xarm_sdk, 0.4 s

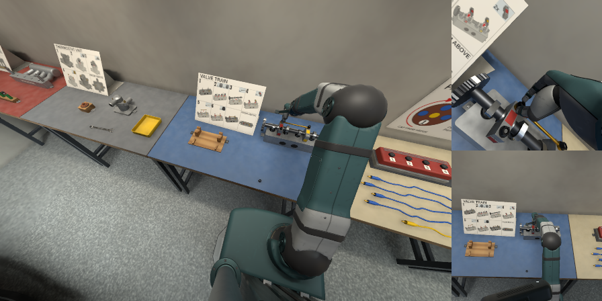R 700 32 146, 4 0 -100, 100 2 4, 6, tips 16 31 125, 16 60 125, 6 44 69. Base. Camera 7 191 780, 52 14 -84, 26 -97 0
arm.set_servo_cartesian([699.7, 32.1, 146.0, 177.9, -0.1, 91.4])
arm.set_gripper_position(52)
arm.move_thumb(15.8, 31.3, 124.6)
arm.move_index(15.6, 60.0, 125.0)
arm.move_middle(6.4, 44.3, 69.0)
base.move(0.0, 0.0, 0.0)

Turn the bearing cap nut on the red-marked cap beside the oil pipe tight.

arm.set_servo_cartesian([699.9, 31.8, 146.1, 177.9, -0.1, 91.4])
arm.set_gripper_position(0)
arm.move_thumb(3.4, 36.2, 124.6)
arm.move_index(28.0, 56.0, 125.1)
arm.move_middle(6.4, 44.2, 68.1)
